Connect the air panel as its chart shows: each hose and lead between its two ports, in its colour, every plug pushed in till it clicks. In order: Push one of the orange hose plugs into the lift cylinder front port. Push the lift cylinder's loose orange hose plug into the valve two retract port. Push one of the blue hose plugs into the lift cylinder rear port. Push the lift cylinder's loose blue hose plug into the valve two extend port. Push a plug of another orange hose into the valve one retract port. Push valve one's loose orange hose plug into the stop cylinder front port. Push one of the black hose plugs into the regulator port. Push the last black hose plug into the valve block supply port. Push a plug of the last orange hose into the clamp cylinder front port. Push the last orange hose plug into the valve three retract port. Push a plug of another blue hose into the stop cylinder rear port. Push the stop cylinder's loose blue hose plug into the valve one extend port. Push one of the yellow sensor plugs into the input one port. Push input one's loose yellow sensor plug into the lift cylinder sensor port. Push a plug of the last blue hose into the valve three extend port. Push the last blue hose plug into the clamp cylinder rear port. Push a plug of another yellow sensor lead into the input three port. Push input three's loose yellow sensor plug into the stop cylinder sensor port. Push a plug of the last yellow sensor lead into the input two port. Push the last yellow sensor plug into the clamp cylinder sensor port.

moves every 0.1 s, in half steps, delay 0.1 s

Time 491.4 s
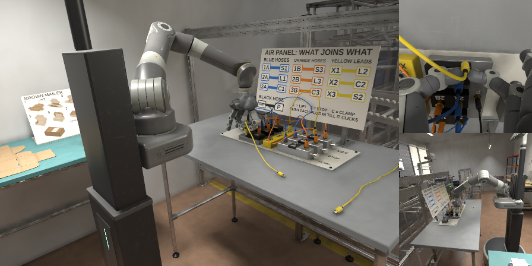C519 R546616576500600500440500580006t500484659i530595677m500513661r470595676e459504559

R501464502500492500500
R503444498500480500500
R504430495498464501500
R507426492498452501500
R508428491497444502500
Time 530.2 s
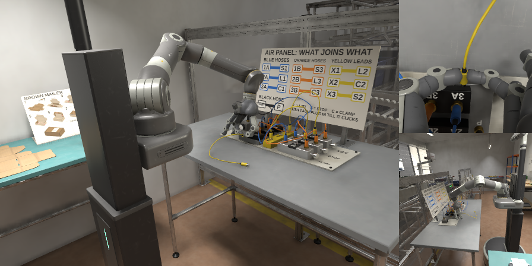C519 R541623572479596484439500579005t500483657i530595676m500511660r470595676e469515563

R518476514516500481500
R517480512514500482500
R514484512512500483500
R513486510511500484500
R510488507509500488500
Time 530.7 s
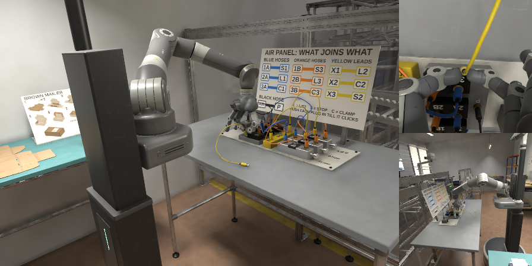C519 R545618575494600496439500579006t500483658i530595676m500512662r470595676e460510562

R508492507506500491500
hold
hold
hold
hold
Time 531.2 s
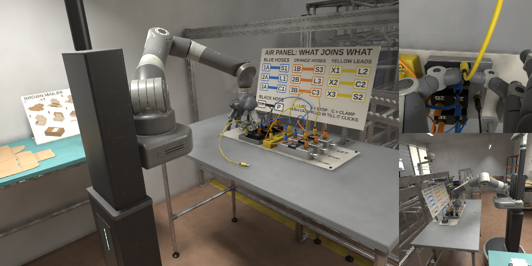C519 R546616576500600500439500580006t500483658i530595676m500512662r470595676e456509562

hold
hold
R504480502500496500500
R504458502500492500500
R508432501501476502500e502468486
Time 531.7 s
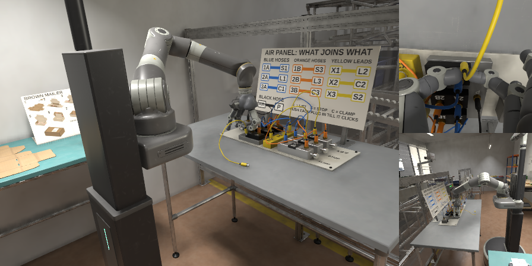C519 R546615576500600500438500579006t500483658i530595676m500512662r470595676e456508561

R513412498500460503500e508460481
R518402497498448504500e516456475
R522400496495442504500
R524402495495438504500
R528406497495438504500
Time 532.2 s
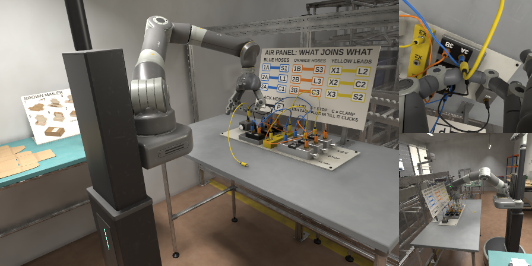C519 R550592576498600498413499549006t500483658i530595676m500512662r470595676e458497555

R545428494495438504500
R564454492494438502500
R583482491494438502500
R590502490496438501500
R576530491497438500500
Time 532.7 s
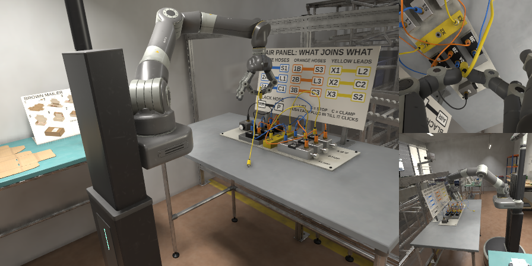C519 R565575574499600492401498490006t500483658i530595676m500512662r470595676e472493551

R552554493496440498500
R528580497496444498500
R513596500498450497500e493548530
R507602500499466496500
R506600498499482496500
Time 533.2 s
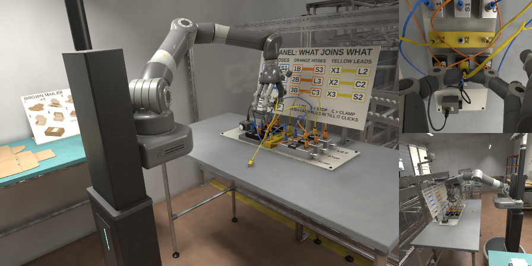C519 R578591572503599489421496439006t500483658i530595676m500512662r470595676e482504555

R504586499
R502570499502500499500
R500546500
R500526500
R499510498
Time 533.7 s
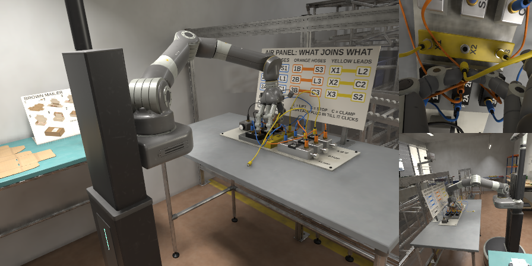C519 R579612572505599489426496432006t500483658i530595676m500512662r470595676e483515560

hold
hold
R500500500
hold
hold
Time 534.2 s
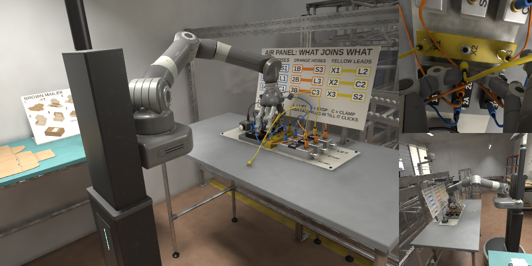C519 R579614572506599489426497433006t500483658i530595676m500512662r470595676e483515560

hold
hold
R508496491497500500500
R515494484496500501500
R517494480494500502500
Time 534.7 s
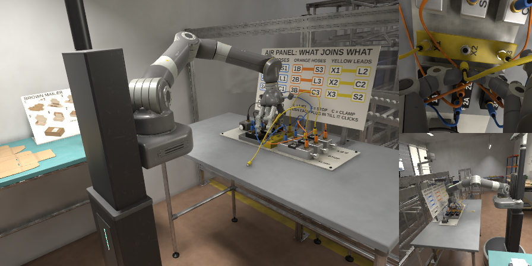C519 R580614571506599488426496433006t500483658i530595676m500512662r470595676e484516560

R517496482
R510504490498500501500
R502510496
R500512500
R500512500
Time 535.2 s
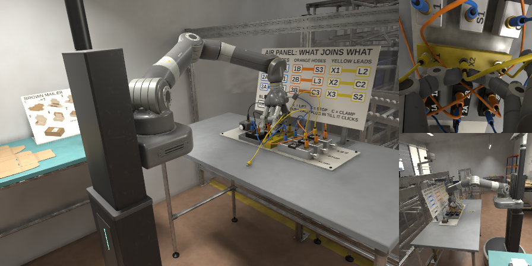C519 R583614568504599485426493433006t500483658i530595676m500512662r470595676e487517559

R500512500
R500512500
hold
hold
hold
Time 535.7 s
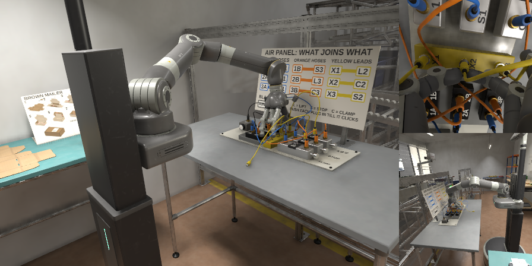C519 R583616568505599485426493433006t500483658i530595676m500512661r470595676e488518559

hold
hold
R500510500
R500516500
R500518500
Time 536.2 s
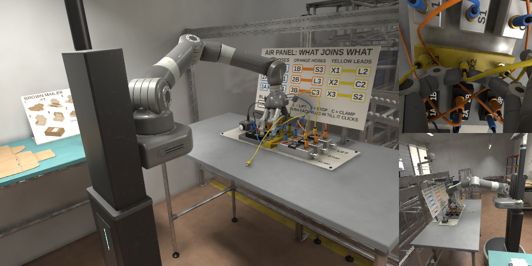C519 R583617568505599485426494433006t500483658i530595676m500512661r470595676e488518559

R500520500
R500522500
R500522500
hold
hold
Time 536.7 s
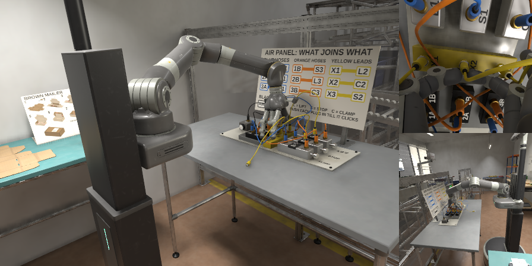C519 R583618568505599485426494433006t500483658i530595676m500512661r470595676e488519560

R498508501
R500502500
R500500500
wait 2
Rt500518489i500503499m500471479r500502499
R501500502t500509494i500514493m500485488r500514493
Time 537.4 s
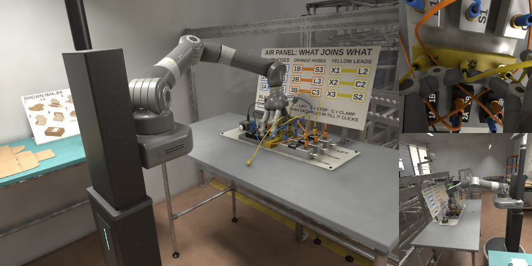C519 R583618568505599485426493433006t500483658i530595676m500512661r470595676e488519560

R501498502t500499499i500522488m500502496r500522487
Rt500495500i500521487m500508499r500520488
Rt500494501i500515489m500509499r500516489
Rt500494501i500509492m500509501r500511491
Rt500497500i500505495m500503500
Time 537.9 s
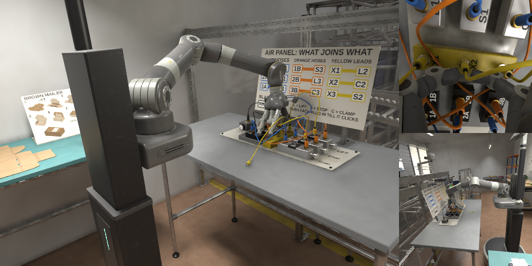C519 R583618568505599485426493433017t500479658i530620661m500519660r470621661e488519560

Rt500499500
Rr500504496
Ri500505496m500499500
hold
hold
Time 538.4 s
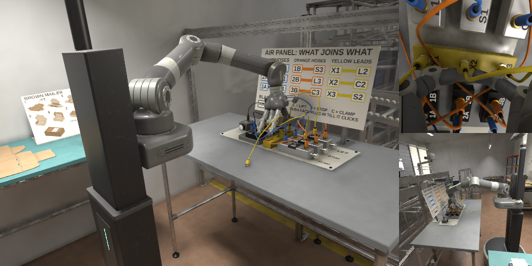C519 R583618568505599485426493433020t500477658i530620661m500521660r470622660e488519559

Ri500504496
hold
hold
Ri500504496
Ri500503497
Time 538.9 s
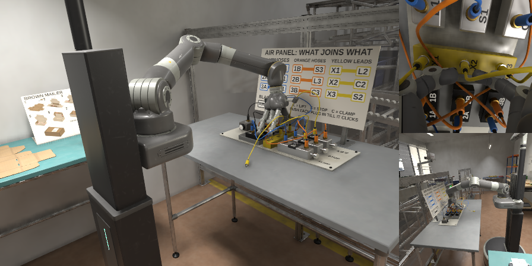C519 R583618568505599485426493433020t500477658i530621660m500520660r470622660e488519559

hold
hold
hold
Ri500503497
hold
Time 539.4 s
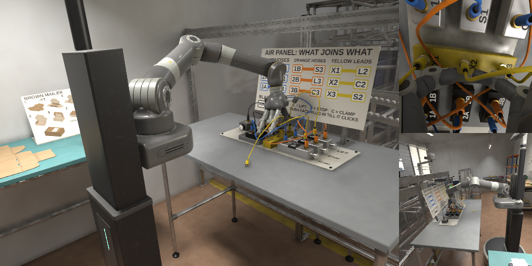C519 R583618568505599485426493433020t500477658i530620661m500520660r470622660e488519559

hold
Ri500503497
hold
Ri500503497
Rt500497500i500506494m500504500
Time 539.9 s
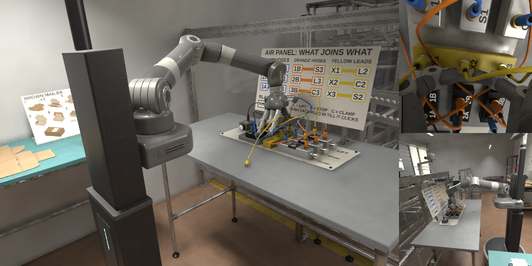C519 R583618568505599485426493433020t500477658i530618663m500520660r470622660e488519560

R497492502502500499500
R495482504505500496500t500497500
R494462505510500493500
R493446508514500489500
R495430506520500487500e456446491
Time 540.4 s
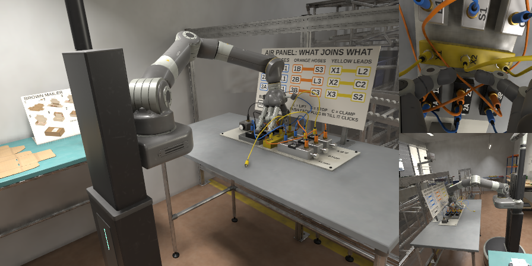C519 R582612569509599491426500432027t500474658i530619662m500524660r470622660e485515559

R496422505523500488500
R498416501520500490500
R499412498516498495500
R499412498512498499500
R495414496506500505500
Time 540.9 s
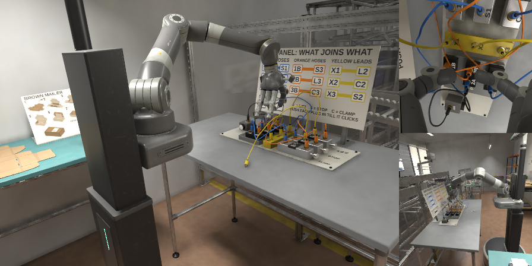C519 R582589570518598509428519434027t500474658i530619662m500524660r470622660e475498554

R488420487500502510500
R481432474497508512500i500503497
R466454458497518510500
R451476441496528508500i500503497
R439496428496536508500i500503497e450480493
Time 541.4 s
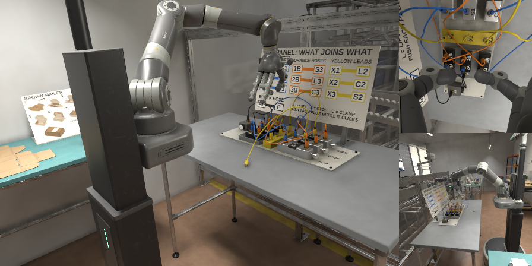C519 R575572563511599508420514441027t500474658i530617663m500524660r470622660e472486546

R435506419496540508500e445484493
R433508417495542506500i500505496
R432508416495544506500
R431508417498542507500
R432508416498542507500i500505496
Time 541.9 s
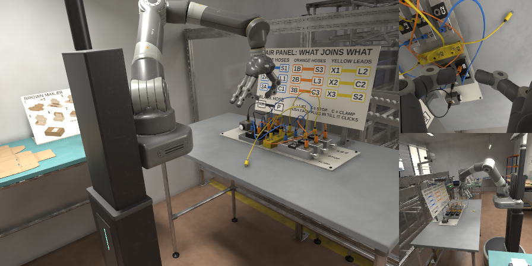C519 R557573541508600503403508477027t500474658i530620662m500524660r470622660e457481543

R433510417497542510500i500504496
R438518424497542510500
R451536437498542507500i500504496
R464558455498542507500e502522523
R480582473499538508500e528532534
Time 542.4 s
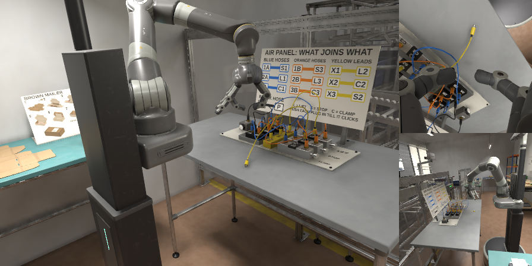C519 R540579521502600501401502516027t500474658i530621660m500524660r470622660e447479540

R491598484499532506500
R496604491500522503500
R495604494501512502500i500505496
R495598494500506500500
R496588495i500503497e536542528
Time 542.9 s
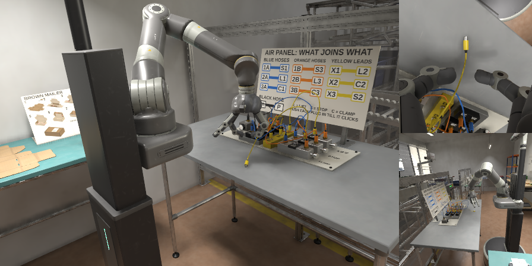C519 R538607518498600500408498538027t500474658i530623658m500524660r470622660e458488549

R496564498e526534521
R498540497e517520512
R499518498e508506504
Re503502500
hold
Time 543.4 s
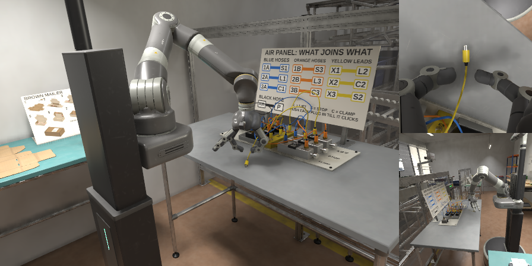C519 R537620517498600500408498539027t500474658i530625656m500524660r470622660e465495554

hold
R499504496508498497500
R498510494516496495500
R496516491526494491500
R495518486532492489500
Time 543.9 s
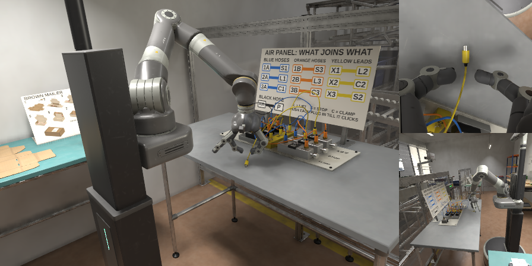C519 R537621517501600509407498536027t500474658i530625656m500524660r470622660e468494552

R495516486527492490500e559486476
R497510492520496493500
R498506497512498496500
hold
hold
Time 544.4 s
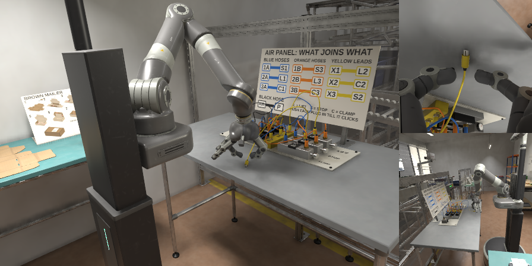C519 R536624515507596527405498531027t500474658i530625656m500524660r470622660e480490547

hold
R502504506490500503500t500499500m500501500
R504514512482502506500
R502528513482502506500
R502538509488500504500t500499500m500501500
